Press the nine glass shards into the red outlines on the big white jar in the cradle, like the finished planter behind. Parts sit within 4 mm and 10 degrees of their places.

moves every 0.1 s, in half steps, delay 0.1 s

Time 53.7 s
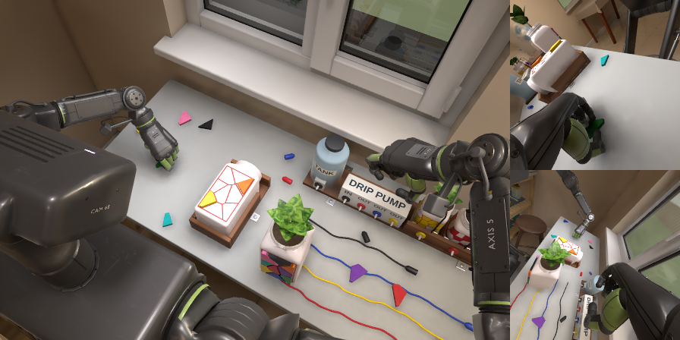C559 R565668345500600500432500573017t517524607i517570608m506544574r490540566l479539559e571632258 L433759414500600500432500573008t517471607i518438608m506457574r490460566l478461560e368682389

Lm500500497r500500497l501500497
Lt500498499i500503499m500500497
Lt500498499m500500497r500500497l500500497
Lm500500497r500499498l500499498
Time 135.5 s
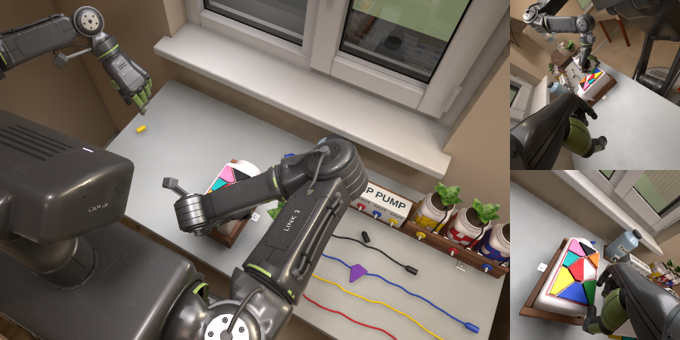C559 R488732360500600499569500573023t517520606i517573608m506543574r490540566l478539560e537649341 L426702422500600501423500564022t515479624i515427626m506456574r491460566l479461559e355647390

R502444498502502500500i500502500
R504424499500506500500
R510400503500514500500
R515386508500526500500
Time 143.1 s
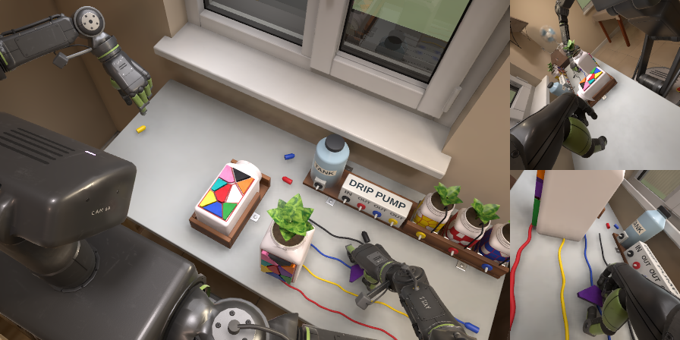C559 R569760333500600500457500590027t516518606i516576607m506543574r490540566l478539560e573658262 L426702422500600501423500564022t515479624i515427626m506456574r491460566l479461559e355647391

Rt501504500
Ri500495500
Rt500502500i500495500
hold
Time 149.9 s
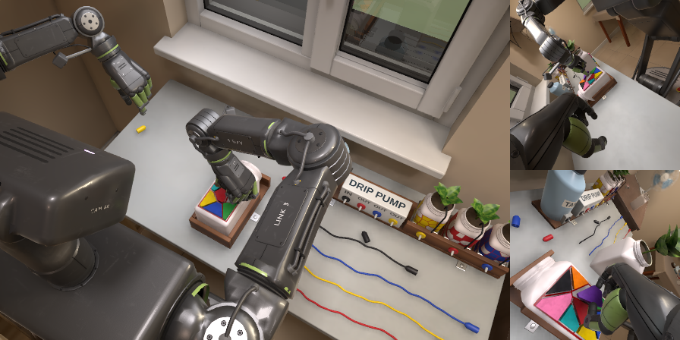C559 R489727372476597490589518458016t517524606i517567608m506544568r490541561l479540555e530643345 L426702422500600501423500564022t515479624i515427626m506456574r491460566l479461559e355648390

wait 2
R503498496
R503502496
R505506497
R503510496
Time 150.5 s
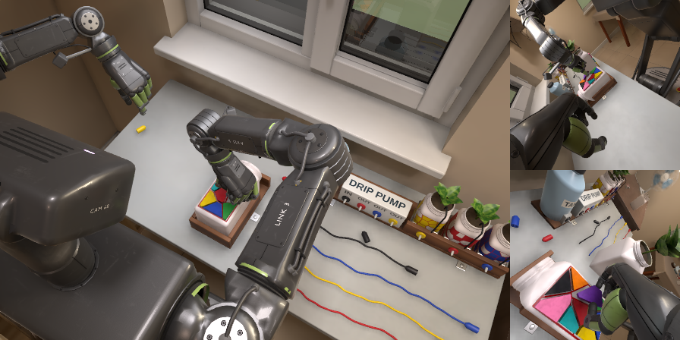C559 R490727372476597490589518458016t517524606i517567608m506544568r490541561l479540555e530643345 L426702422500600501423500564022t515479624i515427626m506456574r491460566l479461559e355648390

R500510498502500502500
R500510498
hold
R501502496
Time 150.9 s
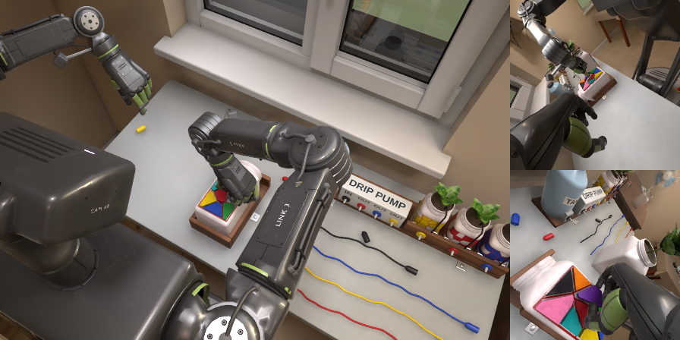C559 R490730372475596491589519458016t517524606i517567608m506544568r490541561l479540555e531645345 L426702422500600501423500564022t515479624i515427626m506456574r491460566l479461559e355648390

hold
hold
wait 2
R500498498
R500500500498500498500
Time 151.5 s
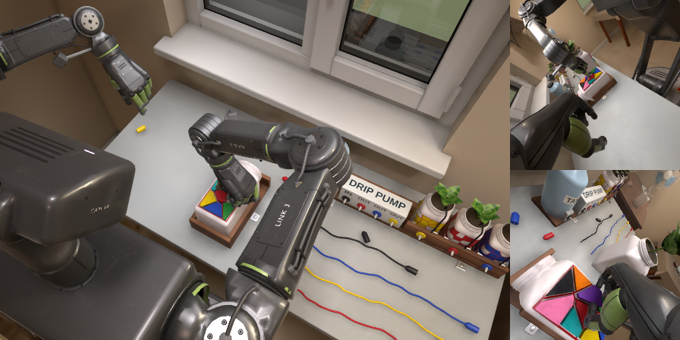C559 R490731372475596491589519458016t517524606i517567608m506544568r490541561l479540555e531645345 L426702422500600501423500564022t515479624i515427626m506456574r491460566l479461559e355648390

hold
R501502496500500500500
R501502496
hold
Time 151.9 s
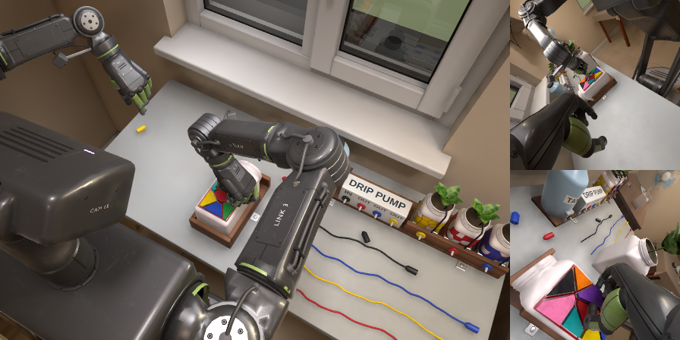C559 R490731372476596490589518458016t517524606i517567608m506544568r490541561l479540555e530645345 L425702422500600501423500564022t515479624i515427626m506456574r491460566l479461559e355648390

hold
Rt500501500
Rt500501500i500499500
Rt500499500i500501500
Rt500496500i500503500
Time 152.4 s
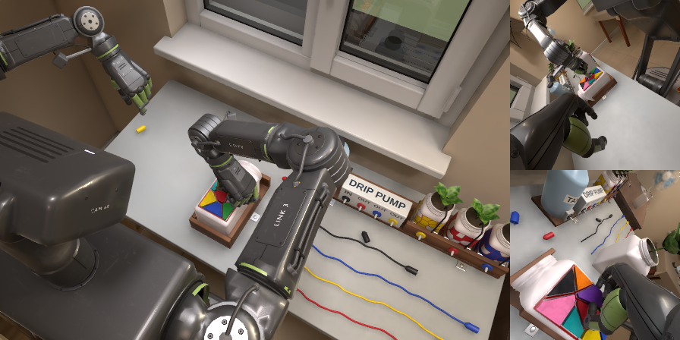C559 R490731372476596490589518458016t517524606i517567608m506544568r490541561l479540555e530646345 L426702422500600501423500564022t515479624i515427626m506456574r491460566l479461559e355648390

Rt500495500i500504499
Rt500497500
Rt499500500i500503500m500500503r500500502l500500502
R502500498t500501500m500500504r500499503l500499503
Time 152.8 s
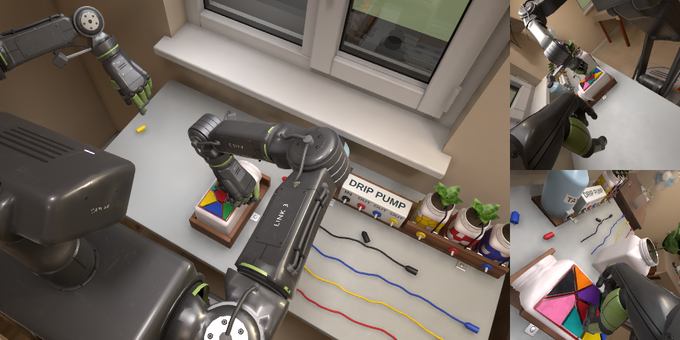C559 R490731372476596490589518458023t517520606i517571607m506544568r490541561l479540555e530646345 L426702422500600501423500564022t515479624i515427626m506456574r491460566l479461559e355648390

Rm500500504r500499503
Ri499500500m500500503r500500502l501499503
Rr500500502l500500502
Rl500500501
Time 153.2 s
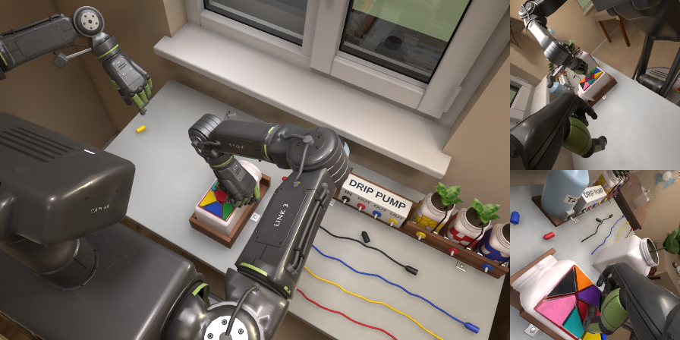C559 R490732372476596490589518458022t517521606i517573607m506543573r490540565l479539559e530646345 L426702422500600501423500564022t515479624i515427626m506456574r491460566l479461559e355648390

Rm500500501
R501494496t501505500i501495500
R501484496
R500474498500502500500t500504500i500495500
R494474501503516494500t500502500i500497500
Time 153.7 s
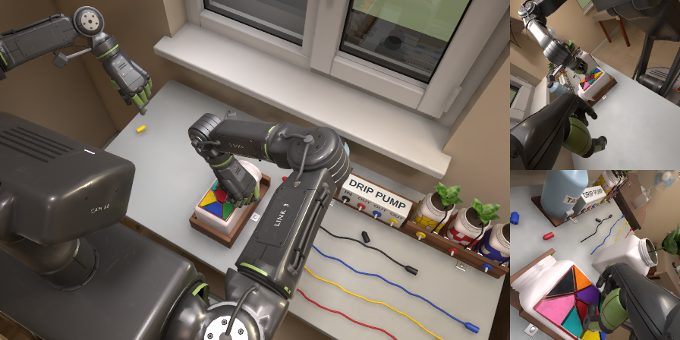C559 R490730372476596490589518458017t517524606i517569607m506543574r490540566l478539559e530645345 L426702422500600501423500564022t515479624i515427626m506456574r491460566l479461559e355648390

R485482506504534488500
R474492511502556482500t500502500
R468498514501570476500t500500499i501497499m500500499e461550519 Le500500502
R468500514499568476500t500501500i500499500m500501500e464576513
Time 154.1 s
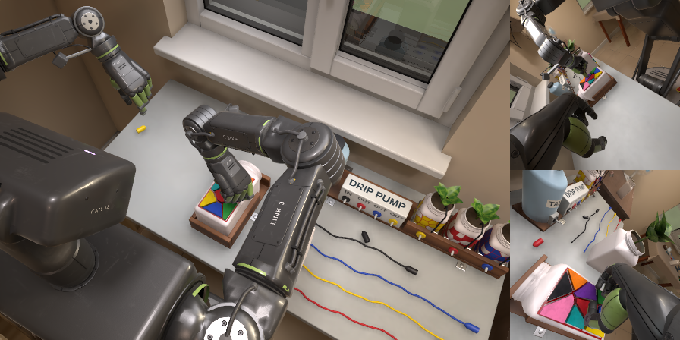C559 R487727374482598497577513438013t517527606i517566607m506543574r490540566l478539559e526644347 L426702422500600501423500564022t515479624i515427626m506456574r491460566l479461559e355648390

R474502513499562480500t500502499i500497499m500500499e469578508
R481502509498550484500t500501501i499501501m500500501e471558504
R487500504498534488500i500501501e473546502
R492498501499518494500
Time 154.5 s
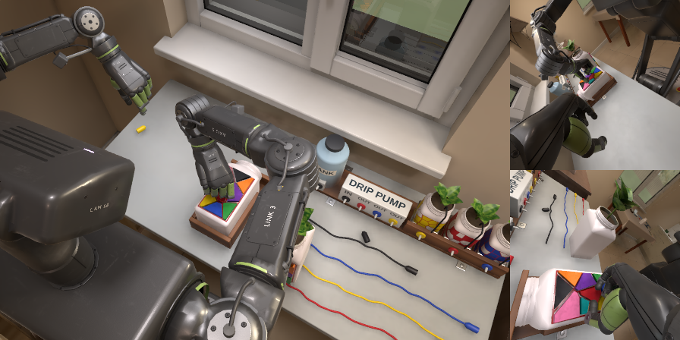C559 R482728377497600501543502410010t517529606i518564607m506543574r490540566l478539559e519659349 L426703422500600501423500564022t515479624i515427626m506456574r491460566l479461559e355648390

hold
hold
hold
R504502499
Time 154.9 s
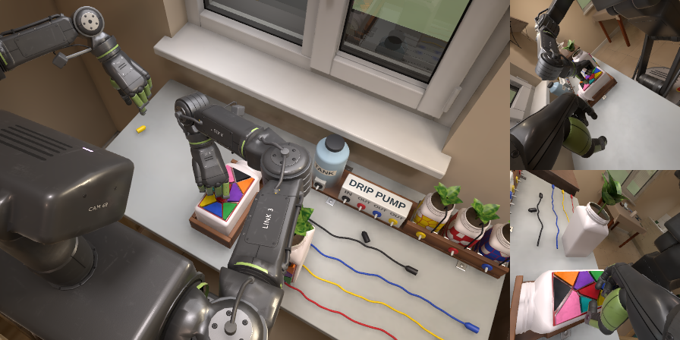C559 R481728378500600500536500407011t517528607i518566608m506543575r490540566l478539559e518662349 L426702422500600501423500564022t515479624i515427626m506456574r491460566l479461559e355647390

R504510501
R502524498
R500530498e490528497
R500520498
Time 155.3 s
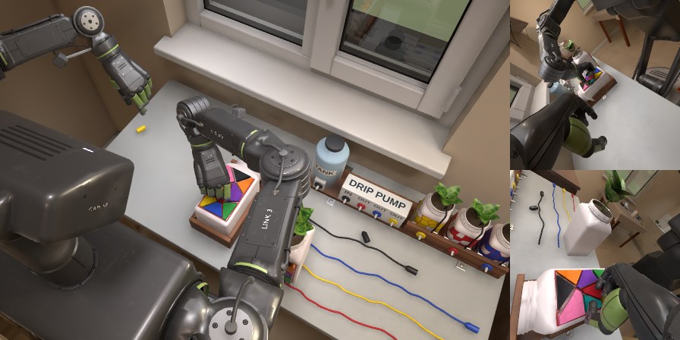C559 R481731378500600500536500407011t517528606i518566607m506543575r490540566l478539559e517663349 L426702422500600501423500564022t515479624i515427626m506456574r491460566l479461559e355647390

hold
Rt500499501
hold
R501510496t500498501
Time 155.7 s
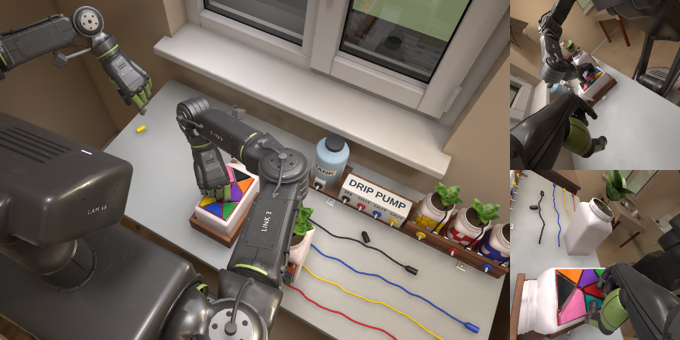C559 R481731378500600500536500407011t517529606i518566606m506543575r490540566l478539559e517665348 L425702422500600501423500564022t515479624i515427626m506456574r491460566l479461559e355647391

R501496496i499501502
R501482494t501496502i499503503
R491480477t500497501i499504502
R484488457t500499500i500502500
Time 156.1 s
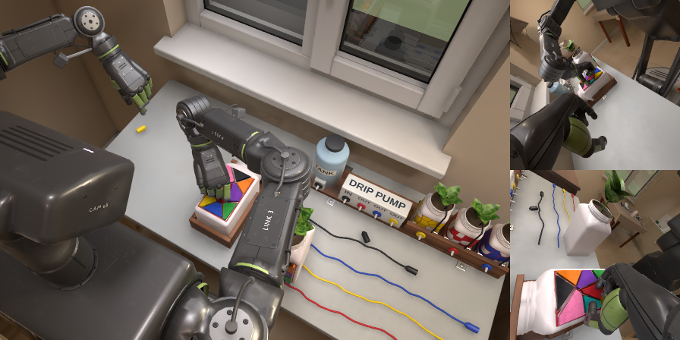C559 R481730378500600500536500407015t517526607i517568609m506543575r490540566l478539559e517665348 L426702423500600500423500564022t515479624i515427626m506456574r491460566l479461559e355648391

R479496449i500500499
R478500451
R488518468498500500500
R497532490
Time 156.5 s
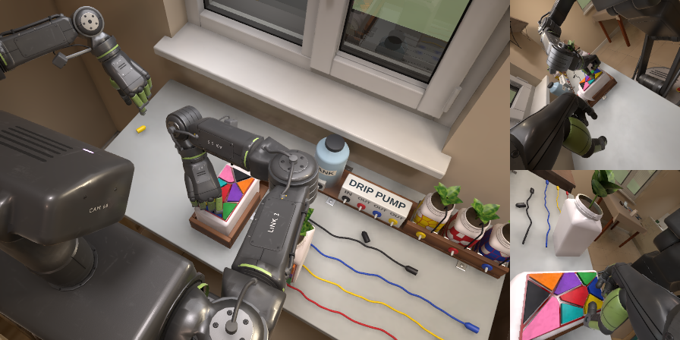C559 R477730368500600500536500407016t517525607i517568608m506543575r490540566l478539559e521665347 L425702422500600501423500564022t515479624i515427626m506456574r491460566l479461559e355647390

R500526498
hold
R500518498
hold
R500514498i500499503
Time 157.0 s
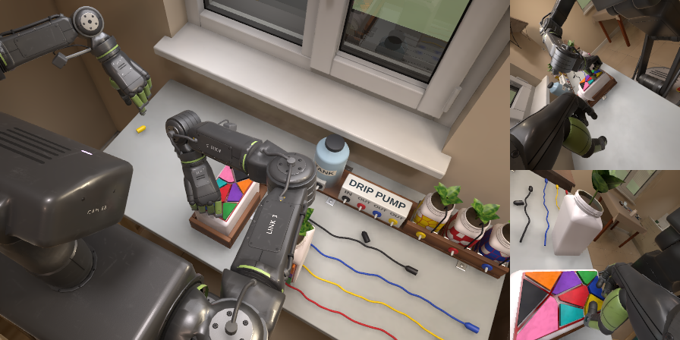C559 R476732368500600500536500407015t517526605i517569606m506543575r490540566l478539559e520667347 L426702422500600501423500564022t515479624i515427626m506456574r491460566l479461559e355647391

R500498498t500499502
R506480499t500499502
R530480502
R550492503e531482492
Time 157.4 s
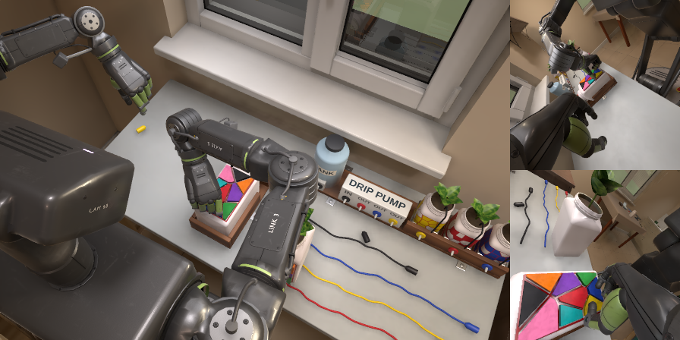C559 R477729368500600500536500407015t517525607i517568609m506543575r490540566l478539559e521666347 L426702423500600500423500564022t515479624i515427626m506456574r491460566l479461559e355648391

R540518499t500501500i500500499e516482498
R514532498
R502524498
Rt500500501
